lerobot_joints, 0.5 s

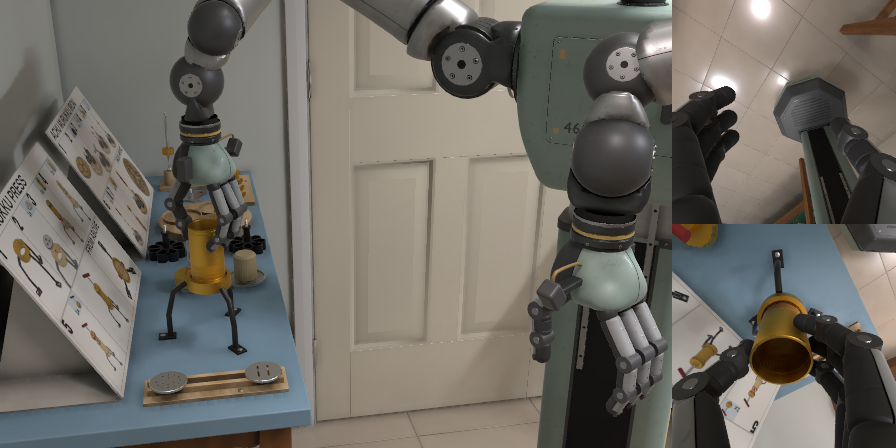R joints -2 121 -15 112 -62 22 17, 384 -538 172, 1 0 -100, -12 99 0, 46, tips 0 -34 144, 23 17 146, 0 29 146, -23 20 147. L joints 117 17 -113 101 -70 22 -119, 511 54 175, 0 -1 -100, -38 -92 0, 88, tips 0 54 145, 23 -52 147, 0 -52 147, -23 -52 147. Torso joints 718. Base. Camera 1260 174 620, -81 -45 -36, -48 88 -1
{"right_j1.pos": -2.0, "right_j2.pos": 121.3, "right_j3.pos": -14.8, "right_j4.pos": 111.8, "right_j5.pos": -61.8, "right_j6.pos": 22.5, "right_j7.pos": 17.5, "right_grip.pos": 36, "right_thumb_x.pos": 0.0, "right_thumb_y.pos": -34.2, "right_thumb_z.pos": 144.4, "right_index_x.pos": 23.0, "right_index_y.pos": 17.5, "right_index_z.pos": 146.2, "right_middle_x.pos": 0.0, "right_middle_y.pos": 29.0, "right_middle_z.pos": 146.4, "right_ring_x.pos": -23.0, "right_ring_y.pos": 19.9, "right_ring_z.pos": 147.0, "left_j1.pos": 116.9, "left_j2.pos": 16.7, "left_j3.pos": -113.2, "left_j4.pos": 100.9, "left_j5.pos": -69.9, "left_j6.pos": 22.2, "left_j7.pos": -119.4, "left_grip.pos": 70, "left_thumb_x.pos": 0.0, "left_thumb_y.pos": 54.1, "left_thumb_z.pos": 144.9, "left_index_x.pos": 23.0, "left_index_y.pos": -51.6, "left_index_z.pos": 146.7, "left_middle_x.pos": 0.0, "left_middle_y.pos": -51.9, "left_middle_z.pos": 146.5, "left_ring_x.pos": -23.0, "left_ring_y.pos": -51.8, "left_ring_z.pos": 146.6, "t1.pos": 718.3, "forward.pos": 0.0, "left.pos": 0.0, "turn_left.pos": 0.0}

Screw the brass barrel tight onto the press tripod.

{"right_j1.pos": -0.2, "right_j2.pos": 115.4, "right_j3.pos": -11.0, "right_j4.pos": 110.2, "right_j5.pos": -69.9, "right_j6.pos": 19.8, "right_j7.pos": 79.7, "right_grip.pos": 24, "right_thumb_x.pos": 0.0, "right_thumb_y.pos": -14.1, "right_thumb_z.pos": 138.8, "right_index_x.pos": 23.0, "right_index_y.pos": 6.6, "right_index_z.pos": 142.6, "right_middle_x.pos": 0.0, "right_middle_y.pos": 18.5, "right_middle_z.pos": 143.8, "right_ring_x.pos": -23.0, "right_ring_y.pos": 6.9, "right_ring_z.pos": 142.3, "left_j1.pos": 116.9, "left_j2.pos": 16.7, "left_j3.pos": -113.2, "left_j4.pos": 101.0, "left_j5.pos": -70.0, "left_j6.pos": 22.2, "left_j7.pos": -119.4, "left_grip.pos": 71, "left_thumb_x.pos": 0.0, "left_thumb_y.pos": 54.2, "left_thumb_z.pos": 145.0, "left_index_x.pos": 23.0, "left_index_y.pos": -52.2, "left_index_z.pos": 146.6, "left_middle_x.pos": 0.0, "left_middle_y.pos": -52.3, "left_middle_z.pos": 146.5, "left_ring_x.pos": -23.0, "left_ring_y.pos": -52.2, "left_ring_z.pos": 146.6, "t1.pos": 718.3, "forward.pos": 0.0, "left.pos": 0.1, "turn_left.pos": 0.0}
